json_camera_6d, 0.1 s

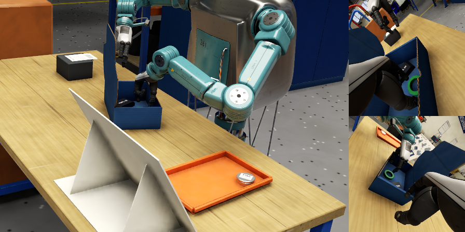R -190 -205 2022, -9 96 28, -1 28 -96, 24, tips 15 19 124, 15 74 125, 6 44 74. L -106 -51 1866, -10 91 40, 68 36 -64, 31, tips 15 -15 124, 15 -79 125, 6 -43 74. Base. Camera 765, 9 -91 -40
{"right": {"position": [-0.190, -0.205, 2.022], "rotation": [0.995, 0.095, 0.014, -0.013, 0.277, -0.961], "gripper": 0.024, "thumb": [0.015, 0.019, 0.124], "index": [0.015, 0.074, 0.125], "middle": [0.006, 0.044, 0.074]}, "left": {"position": [-0.106, -0.051, 1.866], "rotation": [0.725, -0.213, 0.656, 0.682, 0.355, -0.639], "gripper": 0.031, "thumb": [0.015, -0.015, 0.124], "index": [0.015, -0.079, 0.125], "middle": [0.006, -0.043, 0.074]}, "base": [0.000, 0.000, 0.000]}

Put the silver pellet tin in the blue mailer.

{"right": {"position": [-0.190, -0.205, 2.022], "rotation": [0.995, 0.095, 0.014, -0.013, 0.277, -0.961], "gripper": 0.024, "thumb": [0.015, 0.019, 0.124], "index": [0.015, 0.074, 0.125], "middle": [0.006, 0.044, 0.074]}, "left": {"position": [-0.099, -0.088, 1.846], "rotation": [0.722, -0.215, 0.658, 0.686, 0.350, -0.638], "gripper": 0.042, "thumb": [0.015, -0.008, 0.124], "index": [0.015, -0.086, 0.125], "middle": [0.006, -0.043, 0.074]}, "base": [0.000, 0.000, 0.000]}
